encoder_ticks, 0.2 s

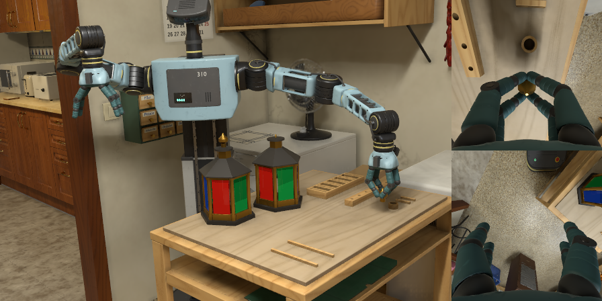R joints 116 39 -97 78 -72 104 130, 525 -217 374, 0 0 -100, 0 100 0, 112, tips 19 -66 131, 19 66 131, -19 66 131, -19 -66 131. L joints 64 70 -76 48 -90 77 29, 445 630 81, 0 0 -100, 61 79 0, 0, tips 19 7 130, 19 -7 130, -19 -8 130, -19 7 131. Torso joints 759. Base. Camera 2026 359 616, -96 -13 -24, -12 99 -6
3369,2493,945,2937,1228,3226,3527,112,19,-66,131,19,66,131,-19,66,131,-19,-66,131,2780,2844,1186,2589,1029,2920,2375,0,19,7,130,19,-7,130,-19,-8,130,-19,7,131,759,0,0,2048

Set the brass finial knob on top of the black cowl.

3369,2494,945,2938,1228,3225,3526,112,19,-66,131,19,66,131,-19,66,131,-19,-66,131,2825,2976,1207,2859,1010,3000,2614,0,19,2,127,19,5,125,-19,4,124,-19,-6,124,759,0,0,2048
